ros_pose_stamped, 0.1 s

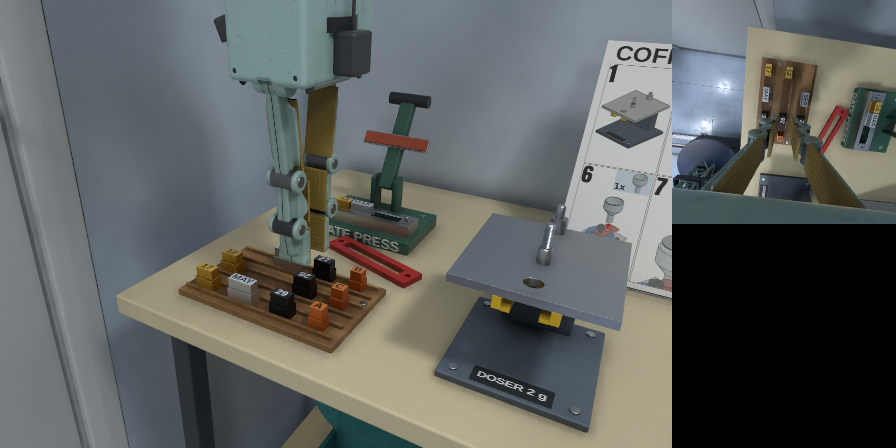R 628 -506 83, 0 -1 -100, 1 -100 1, 24. Camera 354 -97 324, 45 -79 -42, -86 -51 2
pose: {position: {x: 0.6281, y: -0.5061, z: 0.0830}, orientation: {x: 1.000, y: 0.004, z: 0.002, w: 0.007}}
gripper: {position: 0.0240}

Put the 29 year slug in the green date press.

pose: {position: {x: 0.6219, y: -0.4688, z: 0.0790}, orientation: {x: 1.000, y: 0.008, z: -0.004, w: -0.002}}
